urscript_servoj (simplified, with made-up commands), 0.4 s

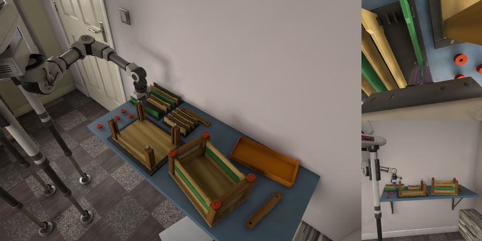R joints -57 94 103 111 91 76 6, 700 18 27, 1 0 -100, -87 -49 -1, 7. Torso joints 620. Base. Camera 581 -984 873, 24 67 -70, 94 -33 1
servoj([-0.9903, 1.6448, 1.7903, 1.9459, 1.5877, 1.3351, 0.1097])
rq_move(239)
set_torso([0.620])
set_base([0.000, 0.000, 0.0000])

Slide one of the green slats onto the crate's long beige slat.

servoj([-1.0028, 1.6956, 1.7241, 1.9595, 1.5179, 1.3774, 0.1172])
rq_move(255)
